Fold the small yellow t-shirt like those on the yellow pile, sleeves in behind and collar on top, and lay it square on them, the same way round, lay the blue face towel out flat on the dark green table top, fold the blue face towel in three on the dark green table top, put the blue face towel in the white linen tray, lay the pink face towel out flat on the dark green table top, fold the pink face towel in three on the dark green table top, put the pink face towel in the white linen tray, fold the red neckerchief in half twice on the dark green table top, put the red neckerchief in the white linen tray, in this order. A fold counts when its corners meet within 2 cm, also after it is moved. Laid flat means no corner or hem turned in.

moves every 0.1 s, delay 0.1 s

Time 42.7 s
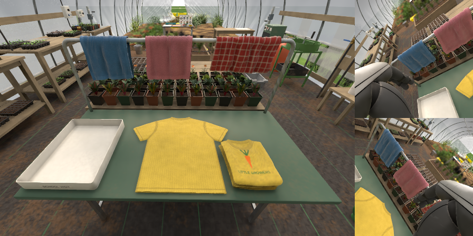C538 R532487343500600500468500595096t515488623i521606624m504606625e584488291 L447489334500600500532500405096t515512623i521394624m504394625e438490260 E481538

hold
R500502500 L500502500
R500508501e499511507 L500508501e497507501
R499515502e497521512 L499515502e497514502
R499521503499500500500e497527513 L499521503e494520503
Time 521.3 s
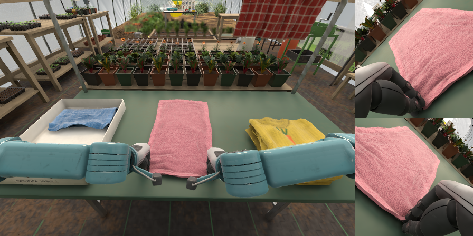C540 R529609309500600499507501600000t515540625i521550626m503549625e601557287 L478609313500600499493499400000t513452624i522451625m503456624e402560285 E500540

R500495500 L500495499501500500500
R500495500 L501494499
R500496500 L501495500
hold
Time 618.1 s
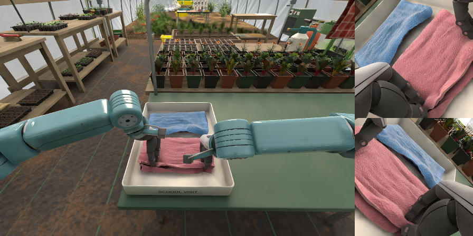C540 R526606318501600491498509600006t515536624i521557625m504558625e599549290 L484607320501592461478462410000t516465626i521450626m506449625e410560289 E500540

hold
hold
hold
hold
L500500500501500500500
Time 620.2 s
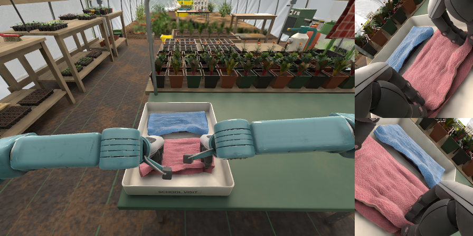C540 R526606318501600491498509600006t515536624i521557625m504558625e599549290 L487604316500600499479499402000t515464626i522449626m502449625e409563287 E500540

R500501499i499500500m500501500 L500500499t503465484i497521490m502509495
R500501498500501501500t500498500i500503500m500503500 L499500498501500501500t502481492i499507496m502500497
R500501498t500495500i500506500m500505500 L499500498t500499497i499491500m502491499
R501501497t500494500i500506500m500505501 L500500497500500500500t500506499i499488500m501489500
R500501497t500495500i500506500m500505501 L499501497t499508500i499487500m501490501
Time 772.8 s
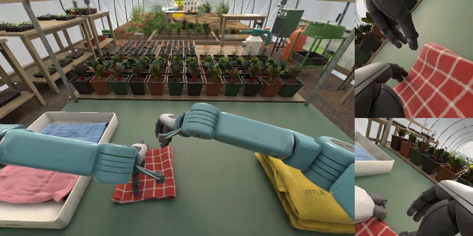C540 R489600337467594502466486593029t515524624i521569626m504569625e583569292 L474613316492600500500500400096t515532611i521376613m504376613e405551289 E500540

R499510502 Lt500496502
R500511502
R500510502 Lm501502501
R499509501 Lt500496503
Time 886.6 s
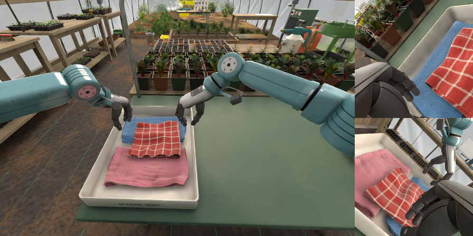C540 R514589347496600500400496503013t515533624i521561626m504561625e585546296 L453596354498600490480490403040t515480624i522426625m504426625e396542283 E500540

Re500496500 L501509501499485500500e507500505
L501511501499489500500
L500512500499494500500
L500513500
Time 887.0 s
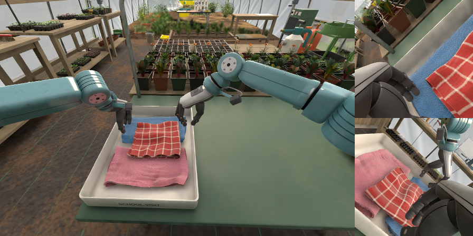C540 R513589348496600500400496503013t515533624i521561626m504561625e585545296 L454600354500599489499489401040t515480624i522426625m504426625e400542285 E500540

L500511500
L500507500
L500503500
hold
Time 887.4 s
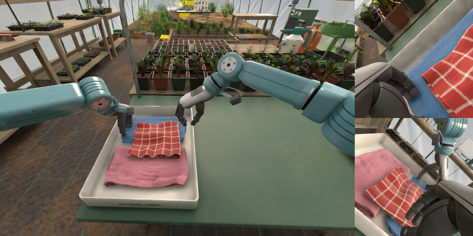C540 R513589348496600500400496503013t515533624i521561626m504561625e585545296 L454604354500599488500488401040t515480624i522426625m504426625e400544285 E500540

hold
L500502500
hold
L500502500
L500502500
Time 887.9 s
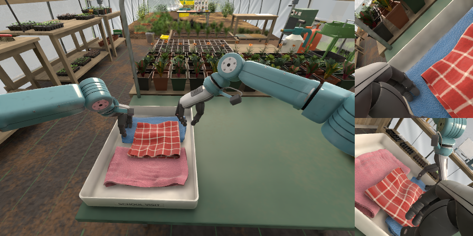C540 R514589348496600500400496503013t515533624i521561626m504561625e585545296 L454605354500599488500488401040t515480624i522426625m504426625e400544285 E500540

L500502500501500500500
hold
Li499500500
hold
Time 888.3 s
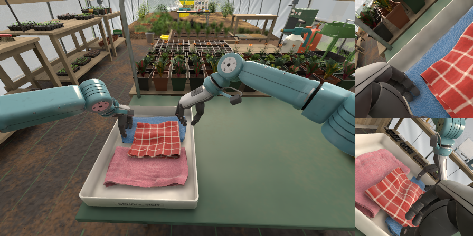C540 R514589348496600500400496503013t515533624i521561626m504561625e585545296 L454605354500599489500489401040t515480624i522426625m504426625e400545285 E500540

Lt500496500i500502500m500502500
L500500501499500500500t500494500i500505500m500505500
L500500502498500501500
L500500503498500501500i500504500m500504500
L500500503498500500500t501489498i500506499
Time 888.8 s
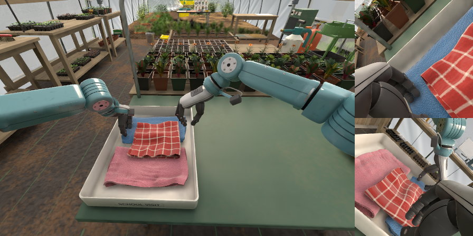C540 R514589348496600500400496503013t515533624i521561626m504561625e585545296 L454605354500599488500488401031t515476624i521430625m504430625e401545286 E500540

L500500503t502480494i500513497m500506498
L500501502t502480494i500513497m500506498
Lt499508502i500496501m500499501
hold
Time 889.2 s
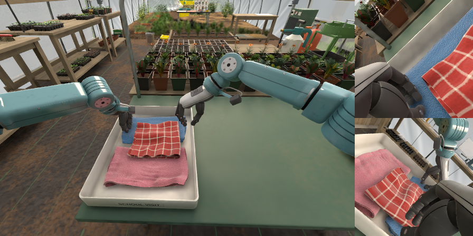C540 R513589348496600500400496503013t515533624i521561626m504561625e585545296 L454605356500599486500486401005t517459620i521441623m504435624e402545287 E500540

hold
Li500496501
Lm500499500
Li500497501
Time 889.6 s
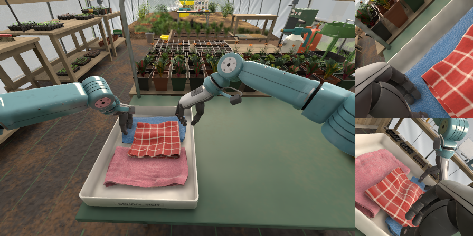C540 R513589348496600500400496503013t515533624i521561626m504561625e585545296 L454605356500599486500486401026t515474625i521433625m504432625e402545287 E500540

hold
L500500500
L500497500
L500495500
L500493500i500499500
L500493499i500500499
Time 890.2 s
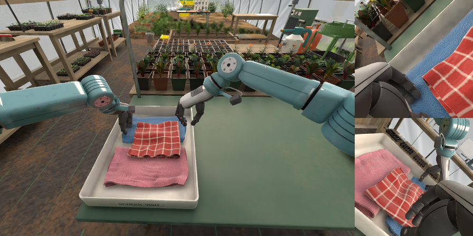C540 R513589348496600500400496503013t515533624i521561626m504561625e585545296 L454604355500599486500486401028t515474625i521431626m504432625e402544286 E500540

Li500501499
hold
hold
L500499499501500500500t501504500i500497500m500497500
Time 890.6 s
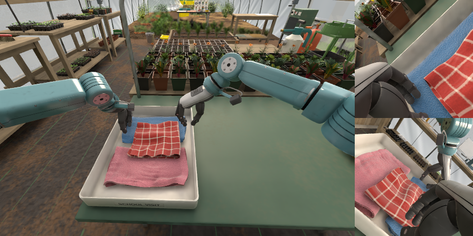C540 R513589348496600500400496503013t515533624i521561626m504561625e585545296 L454602355500599486500486401027t515474625i521432625m504432625e401543286 E500540

L500498497503500500500t501510500i500491500m500491500
L499498495505500500500t500515500i500486500m500486500
L499499493505500500500t500514500i500486500m500486500
L500499492505500500500
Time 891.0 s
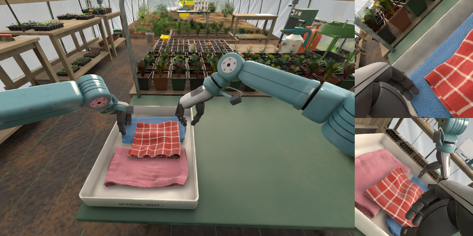C540 R513589348496600500400496503013t515533624i521561626m504561625e585545296 L454602354500600491500491400049t515485625i521421625m504421625e400543285 E500540

L500499492506500500500
L500500492505500499500
L500501492504500499500
L500502493504500500500
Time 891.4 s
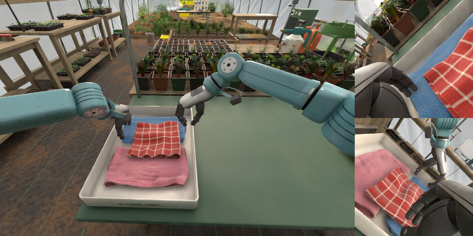C540 R514589348496600500400496503013t515533624i521561626m504561625e585545296 L454602351500600499500499400062t515491625i521415625m504414625e396544282 E500540

L500503493505500500500
L500504495504500500500
L500505497504500500500
L500506498503500500500
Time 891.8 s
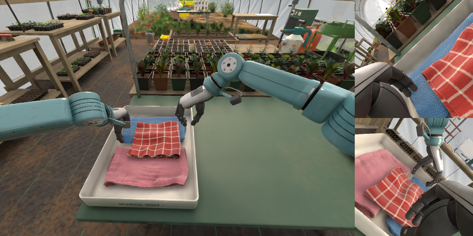C540 R514589348496600500400496503013t515533624i521561626m504561625e585545296 L453603349500600506500506400062t515492625i521415625m504414625e393546280 E500540

L500507499502500500500
L500507500
L500506500
L500505500
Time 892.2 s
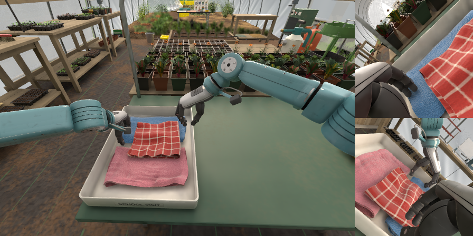C540 R513589348496600500400496503013t515533624i521561626m504561625e585545296 L453606348500600509500509400062t515492625i521415625m504414625e393548279 E500540

L500504500
hold
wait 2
L500500501t500495500i500506500m500505500
L500500502501500500500
